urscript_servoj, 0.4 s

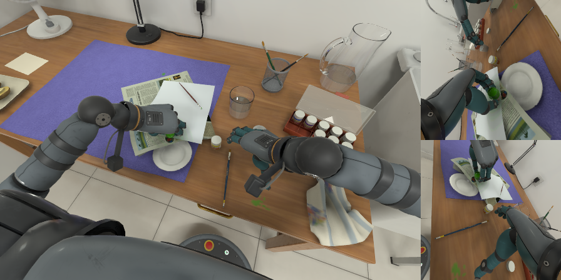R joints 65 40 -82 130 46 -66 41, 350 0 827, 0 0 -100, 64 77 0, 96, tips 15 -30 113, 21 123 113, 4 123 114, -13 124 111, -28 118 91. L joints -12 50 10 129 64 -66 -50, 381 240 816, 39 17 -90, -41 91 -1, 22, tips 14 -28 124, 24 -66 126, 6 -63 126, -10 -42 59, -22 -40 53. Torso joints 655. Camera 118 23 1282, 50 17 -85, 32 -95 0
servoj([1.1366, 0.6999, -1.4336, 2.2623, 0.8084, -1.1572, 0.7182]) # right
rq_move(0) # right
set_thumb([0.015, -0.030, 0.113]) # right
set_index([0.021, 0.123, 0.113]) # right
set_middle([0.004, 0.123, 0.114]) # right
set_ring([-0.013, 0.124, 0.111]) # right
set_little([-0.028, 0.118, 0.091]) # right
servoj([-0.2147, 0.8749, 0.1744, 2.2532, 1.1143, -1.1531, -0.8694]) # left
rq_move(196) # left
set_thumb([0.014, -0.028, 0.124]) # left
set_index([0.024, -0.066, 0.126]) # left
set_middle([0.006, -0.063, 0.126]) # left
set_ring([-0.010, -0.042, 0.059]) # left
set_little([-0.022, -0.040, 0.053]) # left
set_torso([0.655])

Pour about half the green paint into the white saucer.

servoj([1.1367, 0.6995, -1.4337, 2.2608, 0.8085, -1.1566, 0.7174]) # right
set_thumb([0.015, -0.030, 0.112]) # right
set_ring([-0.012, 0.124, 0.111]) # right
set_little([-0.029, 0.120, 0.090]) # right
servoj([-0.3699, 0.7985, 0.2139, 2.3537, 0.9248, -1.0209, -0.9343]) # left
rq_move(236) # left
set_thumb([0.015, -0.036, 0.123]) # left
set_index([0.023, -0.062, 0.125]) # left
set_middle([0.006, -0.060, 0.124]) # left
set_ring([-0.010, -0.042, 0.058]) # left
set_little([-0.021, -0.040, 0.054]) # left
